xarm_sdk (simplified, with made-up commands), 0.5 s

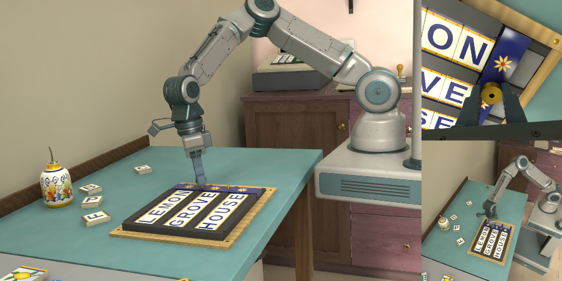R 400 389 49, -9 -8 -99, 61 -79 1, 26. Base. Camera -225 1309 398, 52 -82 -22, -85 -52 -8
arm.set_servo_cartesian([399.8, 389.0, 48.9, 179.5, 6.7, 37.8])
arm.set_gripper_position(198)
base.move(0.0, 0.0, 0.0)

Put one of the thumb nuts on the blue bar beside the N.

arm.set_servo_cartesian([398.9, 388.9, 43.9, 179.5, 6.7, 37.8])
arm.set_gripper_position(1)
